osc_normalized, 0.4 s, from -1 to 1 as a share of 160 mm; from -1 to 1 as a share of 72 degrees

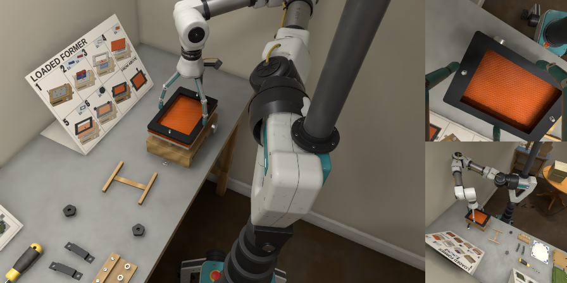R 254 -405 127, -1 0 -100, 35 94 0, 163, tips 0 -82 201, 77 45 200, -80 47 199. Base. Camera 186 442 930, -2 -66 -75, -99 -7 9

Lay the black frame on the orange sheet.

[-0.003, -0.002, -0.057, 0.000, 0.000, 0.000, -0.70, 0.000, 0.000, 0.000, 0.000, 0.000, 0.000, 0.000, 0.000, 0.000, 0.000, 0.000, 0.000]
